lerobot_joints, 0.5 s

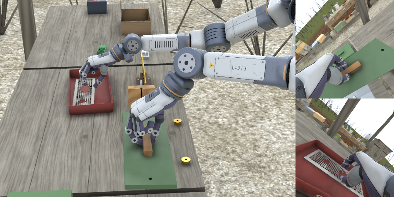R joints 49 31 -31 49 52 -32 -10, 794 -378 49, 37 4 -93, 93 8 37, 25, tips 16 26 124, 23 67 126, 6 67 125, -10 40 66, -21 39 60. L joints 114 61 -116 98 78 -54 41, 620 336 229, 0 0 -100, -100 2 0, 14, tips 16 -34 125, 22 -64 124, 4 -64 124, -10 -40 66, -21 -39 59. Torso joints 726. Base. Camera 679 1349 850, -5 -89 -45, -100 7 -1
{"right_j1.pos": 49.4, "right_j2.pos": 31.2, "right_j3.pos": -30.7, "right_j4.pos": 49.1, "right_j5.pos": 51.6, "right_j6.pos": -31.6, "right_j7.pos": -10.1, "right_grip.pos": 26, "right_thumb_x.pos": 15.5, "right_thumb_y.pos": 26.5, "right_thumb_z.pos": 124.5, "right_index_x.pos": 23.3, "right_index_y.pos": 66.7, "right_index_z.pos": 125.7, "right_middle_x.pos": 5.9, "right_middle_y.pos": 66.9, "right_middle_z.pos": 125.4, "right_ring_x.pos": -10.0, "right_ring_y.pos": 40.1, "right_ring_z.pos": 66.0, "right_little_x.pos": -21.4, "right_little_y.pos": 39.2, "right_little_z.pos": 59.8, "left_j1.pos": 114.5, "left_j2.pos": 60.7, "left_j3.pos": -116.0, "left_j4.pos": 97.5, "left_j5.pos": 77.8, "left_j6.pos": -54.2, "left_j7.pos": 41.1, "left_grip.pos": 15, "left_thumb_x.pos": 16.1, "left_thumb_y.pos": -34.5, "left_thumb_z.pos": 125.4, "left_index_x.pos": 22.4, "left_index_y.pos": -63.9, "left_index_z.pos": 124.1, "left_middle_x.pos": 4.1, "left_middle_y.pos": -63.8, "left_middle_z.pos": 123.9, "left_ring_x.pos": -9.8, "left_ring_y.pos": -40.3, "left_ring_z.pos": 65.7, "left_little_x.pos": -21.3, "left_little_y.pos": -38.8, "left_little_z.pos": 59.4, "t1.pos": 725.5, "forward.pos": 0.0, "left.pos": 0.0, "turn_left.pos": 0.0}

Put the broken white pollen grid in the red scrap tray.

{"right_j1.pos": 54.8, "right_j2.pos": 29.0, "right_j3.pos": -33.2, "right_j4.pos": 42.2, "right_j5.pos": 51.1, "right_j6.pos": -40.3, "right_j7.pos": -10.8, "right_grip.pos": 26, "right_thumb_x.pos": 15.5, "right_thumb_y.pos": 26.7, "right_thumb_z.pos": 123.7, "right_index_x.pos": 23.3, "right_index_y.pos": 66.6, "right_index_z.pos": 125.7, "right_middle_x.pos": 5.9, "right_middle_y.pos": 66.3, "right_middle_z.pos": 124.7, "right_ring_x.pos": -9.9, "right_ring_y.pos": 40.0, "right_ring_z.pos": 65.8, "right_little_x.pos": -21.5, "right_little_y.pos": 39.2, "right_little_z.pos": 59.6, "left_j1.pos": 114.6, "left_j2.pos": 60.8, "left_j3.pos": -116.0, "left_j4.pos": 97.6, "left_j5.pos": 77.8, "left_j6.pos": -54.3, "left_j7.pos": 41.1, "left_grip.pos": 0, "left_thumb_x.pos": 17.2, "left_thumb_y.pos": -59.2, "left_thumb_z.pos": 116.1, "left_index_x.pos": 21.3, "left_index_y.pos": -52.1, "left_index_z.pos": 120.1, "left_middle_x.pos": 4.6, "left_middle_y.pos": -53.2, "left_middle_z.pos": 119.2, "left_ring_x.pos": -9.8, "left_ring_y.pos": -40.4, "left_ring_z.pos": 64.9, "left_little_x.pos": -20.5, "left_little_y.pos": -38.9, "left_little_z.pos": 58.7, "t1.pos": 725.6, "forward.pos": 0.0, "left.pos": -0.1, "turn_left.pos": 0.0}
